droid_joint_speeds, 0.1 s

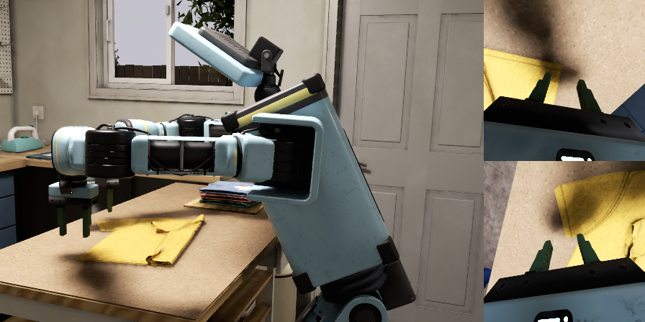R joints 115 14 -94 60 92 -86 -78, 626 -103 908, -1 0 -100, -83 -56 1, 48. L joints 119 27 -98 82 93 -84 -34, 575 147 914, 1 0 -100, 100 3 1, 51. Torso joints 411. Base. Camera -34 1278 1291, 16 -98 -15, -99 -17 3

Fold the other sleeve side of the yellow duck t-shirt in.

[-0.14, 0.10, -0.02, -0.04, -0.08, 0.12, -0.13, 0.56, -0.14, -0.03, -0.04, 0.06, -0.12, 0.12, 0.10, 0.54, 0.000, 0.000, 0.000, 0.00]
